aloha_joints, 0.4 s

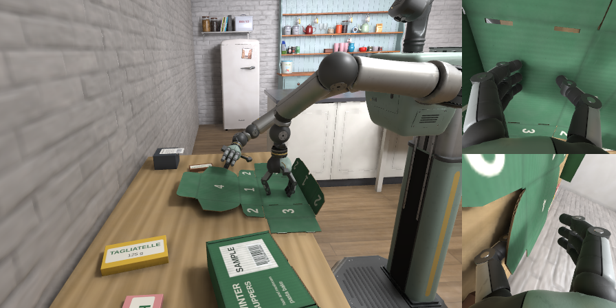R joints 65 38 -98 54 5 48 42, 721 -148 52, 35 90 -26, -32 38 87, 66, tips 0 -43 145, 23 41 146, 0 41 146, -23 41 146. L joints 102 8 -126 92 -56 11 -8, 519 37 20, -1 0 -100, 100 -1 -1, 58, tips 0 39 145, 23 -36 146, 0 -37 147, -23 -37 147. Torso joints 690. Base. Camera 734 1044 541, -3 -94 -34, -100 4 -3
[1.783, 0.142, -2.194, 1.600, -0.971, 0.197, -0.131, 0.46, 0.000, 0.039, 0.145, 0.023, -0.036, 0.146, 0.000, -0.037, 0.147, -0.023, -0.037, 0.147, 1.128, 0.664, -1.715, 0.946, 0.083, 0.842, 0.736, 0.52, 0.000, -0.043, 0.145, 0.023, 0.041, 0.146, 0.000, 0.041, 0.146, -0.023, 0.041, 0.146, 0.690, 0.000, 0.000, 0.000]

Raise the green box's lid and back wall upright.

[1.768, 0.138, -2.201, 1.591, -0.963, 0.186, -0.133, 0.46, 0.000, 0.039, 0.145, 0.023, -0.038, 0.146, 0.000, -0.037, 0.147, -0.023, -0.037, 0.147, 1.210, 0.671, -1.799, 1.043, 0.060, 0.819, 0.639, 0.51, 0.000, -0.042, 0.145, 0.023, 0.042, 0.146, 0.000, 0.041, 0.147, -0.023, 0.041, 0.147, 0.690, 0.000, 0.000, 0.000]
